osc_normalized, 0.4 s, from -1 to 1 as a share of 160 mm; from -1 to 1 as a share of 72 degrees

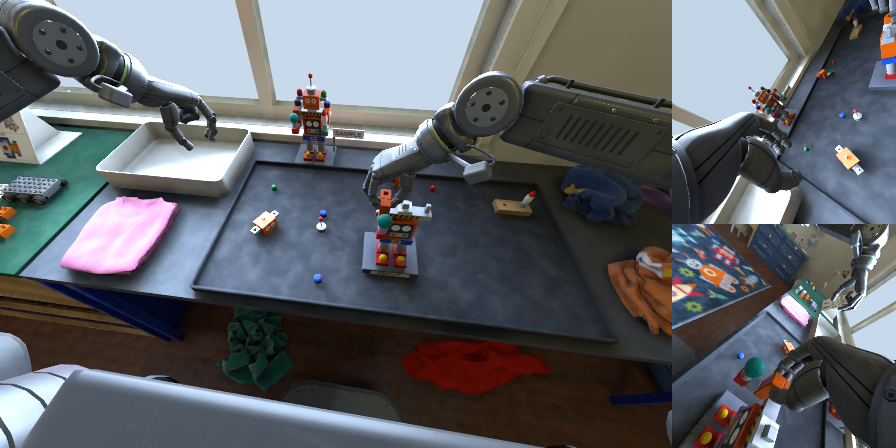R 442 -33 224, 0 0 -100, -1 100 0, 13, tips 13 26 104, 20 51 106, 5 51 105, -9 36 47, -18 35 43. L 499 320 281, 0 0 -100, -87 50 0, 30, tips 13 -18 104, 20 -60 105, 5 -61 105, -9 -34 55, -18 -33 49. Base. Camera 128 11 552, 61 8 -79, 14 -99 0

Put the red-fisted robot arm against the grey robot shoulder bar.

[0.000, 0.001, -0.008, 0.000, 0.000, 0.000, 0.99, 0.000, 0.000, 0.000, 0.000, 0.000, 0.000, 0.000, 0.000, 0.000, 0.000, 0.000, 0.000, 0.000, 0.000, 0.000, 0.000, 0.000, 0.000, 0.000, 0.000, 0.000, 0.25, 0.000, 0.000, 0.000, 0.000, 0.000, 0.000, 0.000, 0.000, 0.000, 0.000, 0.000, 0.000, 0.000, 0.000, 0.000, 0.000, 0.000, 0.000]
